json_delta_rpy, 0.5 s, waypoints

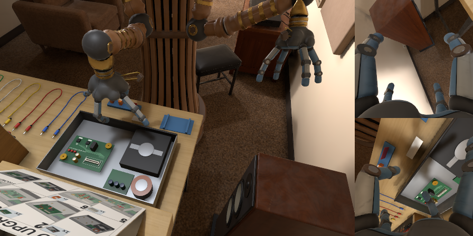R 595 -172 136, -1 -6 -100, 89 -46 2, 91, tips 0 -62 179, 146 0 158, 0 49 179, -140 0 162. L 502 489 228, 58 -1 -82, 0 -100 0, 195, tips 0 110 179, 110 0 179, 0 -110 179, -110 0 179. Base. Camera 1125 76 753, -63 -1 -78, -2 100 0

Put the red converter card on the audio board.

{"right": {"position": {"x": -60.5, "y": 14.7, "z": -0.7}, "rotation": {"roll": -2.6, "pitch": 1.6, "yaw": 5.3}, "grip": 0.22, "thumb": {"thumb_x": 0.0, "thumb_y": 25.2, "thumb_z": -0.6}, "index": {"index_x": 0.1, "index_y": 0.0, "index_z": -0.1}, "middle": {"middle_x": 0.0, "middle_y": -25.7, "middle_z": -0.4}, "ring": {"ring_x": -5.9, "ring_y": 0.0, "ring_z": -5.4}}, "left": {"position": {"x": 0.0, "y": -0.1, "z": 0.0}}}
